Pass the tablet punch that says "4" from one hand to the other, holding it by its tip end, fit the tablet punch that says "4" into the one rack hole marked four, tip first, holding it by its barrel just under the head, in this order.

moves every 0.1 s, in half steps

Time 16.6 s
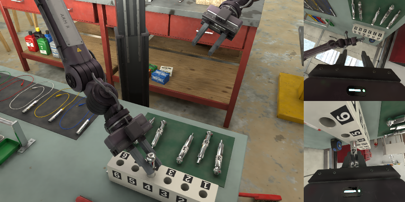C540 R503624335561556444568500574019e427531417 L537581408440548436580528447045e563562524

R500506502
R498506502
R498506502
R498506502
R498504502
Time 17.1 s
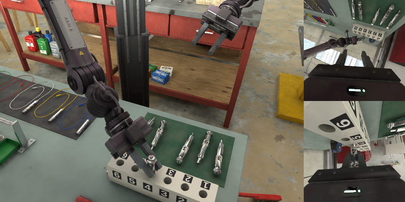C540 R503626335561556444568500574019e430534419 L536580408440548435580528447045e563562524

hold
hold
R498498502
hold
hold
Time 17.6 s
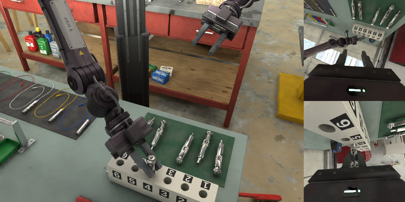C540 R503626335561556444568500574019e430534419 L537581408440548436580528447045e563562524

hold
hold
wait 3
R498496504500500500526
hold
hold
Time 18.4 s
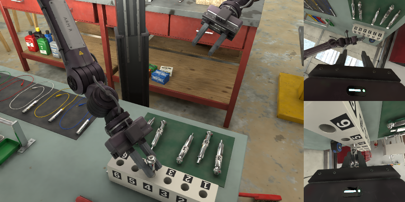C540 R503626335561556444568500573027e429534419 L537581408440548436580528447045e563562524

L498498504
R500498504
hold
hold
R491490511
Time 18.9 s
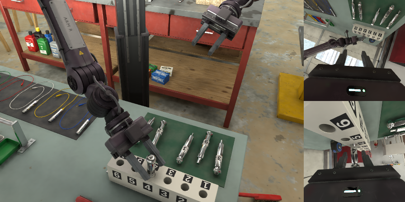C540 R503626335561556444568500574045e430534419 L537581408440548436580528447045e563562524

R475478524
R460460534
R451442543
R453432545e416438491
R460432540e430440497
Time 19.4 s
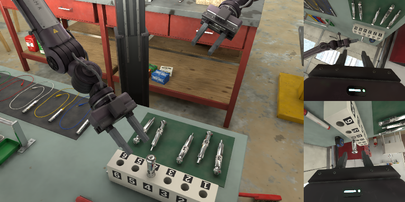C540 R492612345561556444568500573045e408520415 L536580408440548436580528447045e563562524

R471438531
R480448522
R489464513
hold
hold
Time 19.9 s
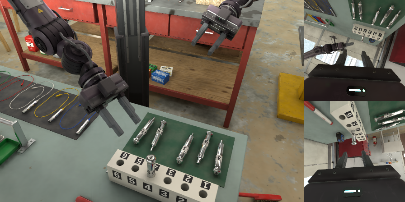C540 R488603349561556444568500573045e398512416 L536581408440548436580528447045e563562524

R500498502
hold
hold
hold
hold
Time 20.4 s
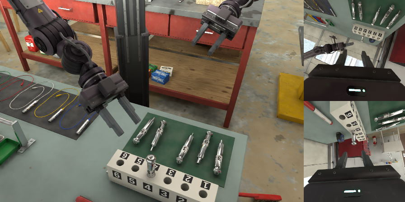C540 R488603349561556444568500574045e398512416 L536581408440548436580528447045e563562524

hold
hold
hold
hold
hold
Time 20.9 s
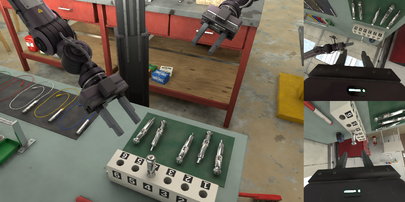C540 R488603349561556444568500574045e398512416 L536581408440548436580528447045e563562524

done
